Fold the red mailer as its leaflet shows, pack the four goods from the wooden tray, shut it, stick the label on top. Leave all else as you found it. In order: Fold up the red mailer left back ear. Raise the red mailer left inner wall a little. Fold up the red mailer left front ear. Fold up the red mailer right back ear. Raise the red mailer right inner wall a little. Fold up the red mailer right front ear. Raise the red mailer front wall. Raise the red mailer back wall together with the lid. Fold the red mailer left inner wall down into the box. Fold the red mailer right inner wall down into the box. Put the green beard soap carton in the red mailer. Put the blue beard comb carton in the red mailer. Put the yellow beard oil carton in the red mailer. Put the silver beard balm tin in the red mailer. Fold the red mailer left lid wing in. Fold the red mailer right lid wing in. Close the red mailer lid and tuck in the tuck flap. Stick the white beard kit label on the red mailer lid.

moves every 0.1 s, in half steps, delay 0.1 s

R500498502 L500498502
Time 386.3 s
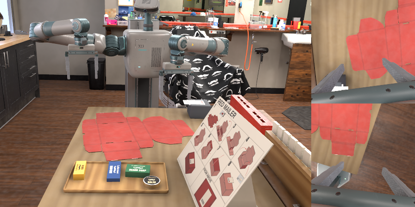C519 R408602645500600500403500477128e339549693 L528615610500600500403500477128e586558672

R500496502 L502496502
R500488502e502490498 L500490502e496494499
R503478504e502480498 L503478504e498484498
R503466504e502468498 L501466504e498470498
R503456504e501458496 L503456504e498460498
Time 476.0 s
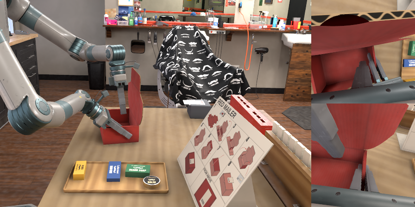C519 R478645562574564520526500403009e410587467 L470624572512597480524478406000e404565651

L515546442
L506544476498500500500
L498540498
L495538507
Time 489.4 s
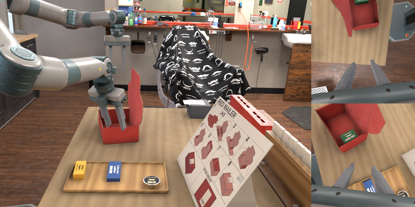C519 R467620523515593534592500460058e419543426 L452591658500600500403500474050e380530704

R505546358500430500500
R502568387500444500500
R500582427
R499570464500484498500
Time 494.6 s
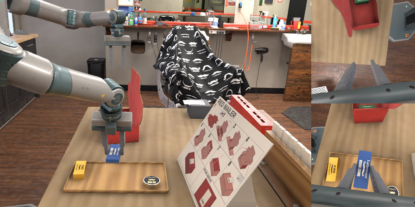C519 R469630499501593537600500499044e413535418 L452591658500600500403500474050e380530704

R484458636502568500500e534552550
R484478646502572500500
R483486652502574500500
R482486656502578500500
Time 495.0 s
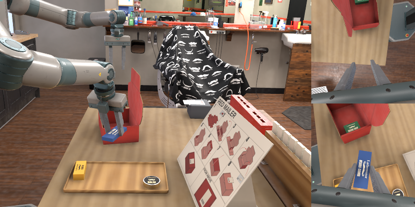C519 R467622520514593534593500464044e418541424 L452591658500600500403500474050e380531704

R482486656502578500500
R480486657502578500500
R480488655502578500500
R478488655502578500500
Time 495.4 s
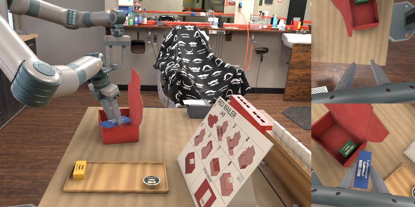C519 R465620545527593526569500428044e427558445 L452591658500600500403500474050e380531704

R477488653500578498500
R475488654500562498500e518558715
R474488656500538498500e514532697
R474492656e508514674
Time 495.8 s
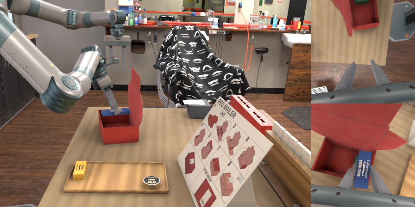C519 R461619571535593512533500406044e432573480 L452591658500600500403500474050e380530704

R473502652e499506659
R478520627e490506626
R483538591
R490540551
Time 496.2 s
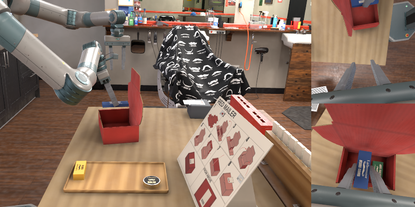C519 R458619596536593509526499403044e432575507 L452591658500600500403500474050e380530704

R494528522
hold
hold
hold
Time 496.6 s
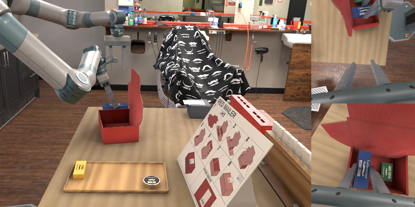C519 R457624603536593510526500404044e430577513 L452591658500600500403500474050e380530704

hold
hold
hold
R499498494
hold
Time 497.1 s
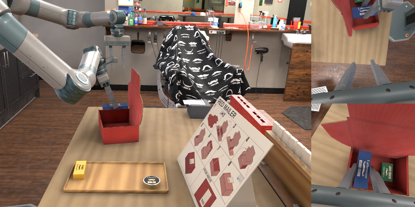C519 R457624603536593510527500404044e430577513 L452591658500600500403500474050e380530704

hold
R499498496
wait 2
R500504498
R500530498
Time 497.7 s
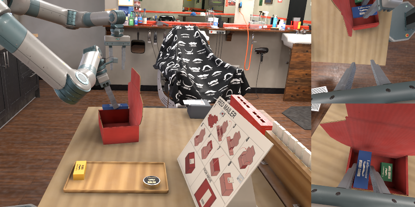C519 R457624603536593510527500404044e430577512 L452591658500600500403500474050e380530704

R502562498
R500596498
R500614498e469530496
R498608498e471526500
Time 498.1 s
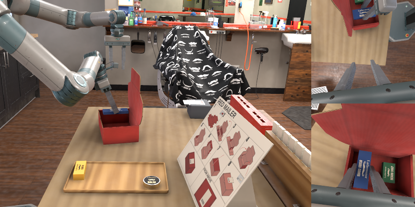C519 R457633603536593509526499404044e427579512 L452591658500600500403500474050e380530704

R500586498
R498552498
R499524496502500500510
hold
